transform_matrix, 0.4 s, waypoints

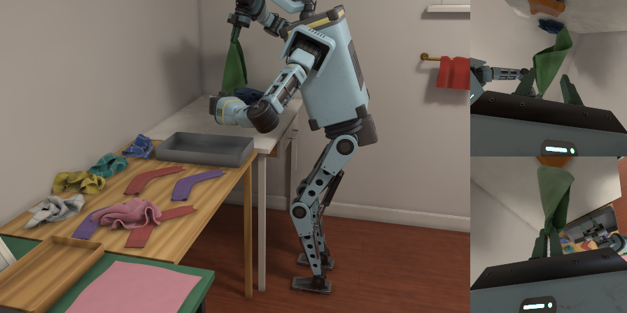R 462 -137 1203, 24 23 -94, -89 44 -12, 7. L 422 111 972, 11 -99 -8, 99 11 1, 49. Base. Camera -235 2115 1489, 28 -89 -36, -96 -29 -2
right matrix: -0.393 -0.888 0.241 0.462 -0.867 0.445 0.226 -0.137 -0.308 -0.120 -0.944 1.203; gripper: 0.007
left matrix: 0.000 0.994 0.111 0.422 0.078 0.111 -0.991 0.111 -0.997 0.009 -0.078 0.972; gripper: 0.049
base: 0.000 0.000 0.000

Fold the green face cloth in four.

right matrix: -0.392 -0.888 0.241 0.462 -0.867 0.444 0.226 -0.137 -0.308 -0.120 -0.944 1.203; gripper: 0.008
left matrix: -0.009 0.994 0.113 0.422 0.092 0.113 -0.989 0.111 -0.996 0.002 -0.092 0.972
